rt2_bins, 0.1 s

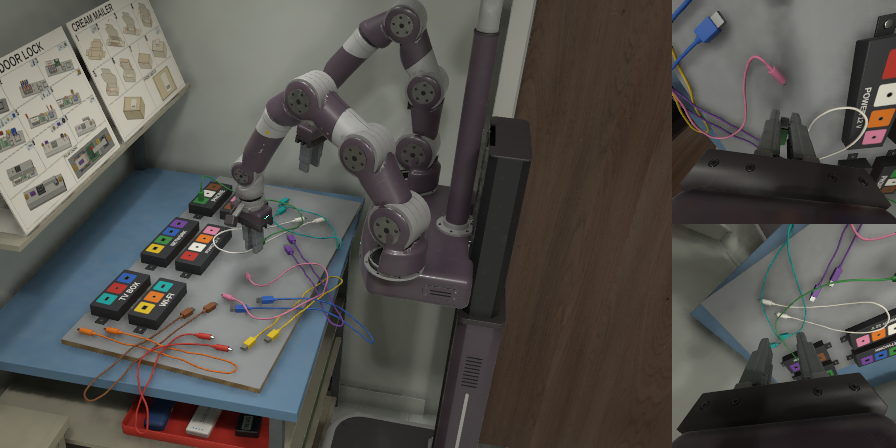R 341 -224 209, 11 -5 -99, 40 91 0, 36. L 421 23 88, -4 -10 -99, 91 -42 1, 15. Base. Camera -19 1512 1074, 14 -85 -51, -98 -19 6

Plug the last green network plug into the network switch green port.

0 130 134 128 131 133 116 158 119 117 133 118 131 138 228 128 128 128
